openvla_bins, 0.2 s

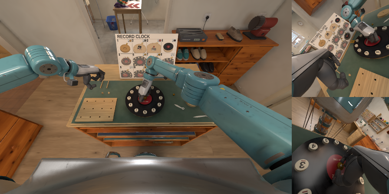R -6 10 624, 0 58 82, -59 66 -46, 14, tips 17 26 107, 17 67 108, 6 43 74. L -246 -66 506, 0 57 82, -48 72 -50, 15, tips 17 -26 106, 17 -68 108, 6 -44 74. Base. Head 0 55. Camera 551, 0 -57 -82

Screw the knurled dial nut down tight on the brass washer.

128 128 128 128 137 141 24 128 129 128 128 127 128 128 128 128 128 128 128 128 128 128 40 128 128 128 128 128 128 128 128 128 128 128 128 128 128
